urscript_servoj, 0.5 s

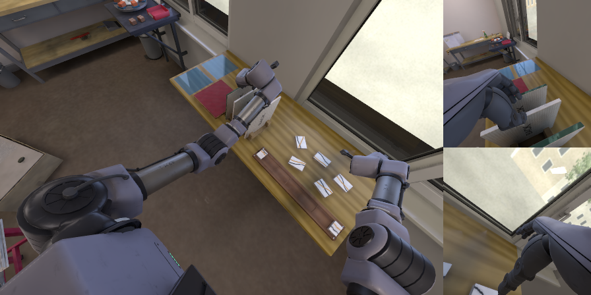R joints 70 3 7 136 32 -135, 806 -288 151, 24 -27 -93, 88 -34 32, 96, tips 15 -12 123, 26 105 124, 5 106 125, -16 106 122, -40 102 103. L joints 52 -2 56 -36 -82 87, 728 341 268, 39 -6 -92, -16 -99 0, 28, tips 15 -26 124, 22 -68 125, 5 -68 125, -11 -40 66, -27 -37 60. Torso joints 526. Base. Camera 204 42 797, 31 29 -91, 68 -73 0
servoj([1.2263, 0.0551, 0.1289, 2.3813, 0.5645, -2.3609]) # right
rq_move(0) # right
set_thumb([0.015, -0.012, 0.123]) # right
set_index([0.026, 0.105, 0.124]) # right
set_middle([0.005, 0.106, 0.125]) # right
set_ring([-0.016, 0.106, 0.122]) # right
set_little([-0.040, 0.102, 0.103]) # right
servoj([0.9057, -0.0433, 0.9821, -0.6237, -1.4273, 1.5209]) # left
rq_move(182) # left
set_thumb([0.015, -0.026, 0.124]) # left
set_index([0.022, -0.068, 0.125]) # left
set_middle([0.005, -0.068, 0.125]) # left
set_ring([-0.011, -0.040, 0.066]) # left
set_little([-0.027, -0.037, 0.060]) # left
set_torso([0.526])
set_base([0.000, 0.000, 0.0000])

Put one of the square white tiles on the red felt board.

servoj([1.2175, 0.0556, 0.1433, 2.3886, 0.5689, -2.3687]) # right
servoj([0.8898, -0.0440, 0.9565, -0.6286, -1.3939, 1.5452]) # left
rq_move(181) # left
set_thumb([0.015, -0.025, 0.124]) # left
set_middle([0.005, -0.069, 0.125]) # left
set_little([-0.027, -0.037, 0.059]) # left
